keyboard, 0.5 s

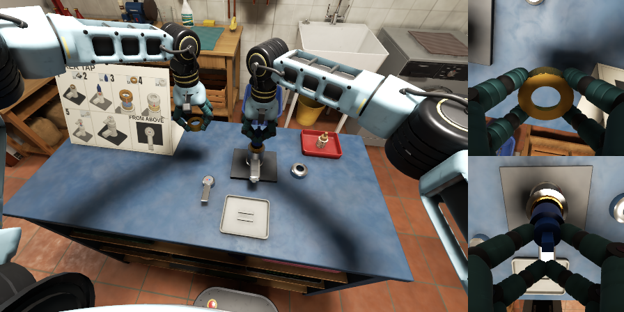R 71 406 405, 1 100 0, 99 -1 -11, 17, tips 18 -16 131, 19 18 131, -19 4 126, -19 -5 126. L -115 390 441, 0 100 -1, -100 0 -9, 28, tips 19 22 129, 19 -23 130, -19 -21 130, -19 21 130. Base. Head 9 51. Camera 1433, 0 78 63, 100 0 0

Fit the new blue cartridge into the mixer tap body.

R> f6 w2 x15 thumb 0 -1 1 index 0 1 1 middle 0 1 1 ring 0 -1 1 L> x15
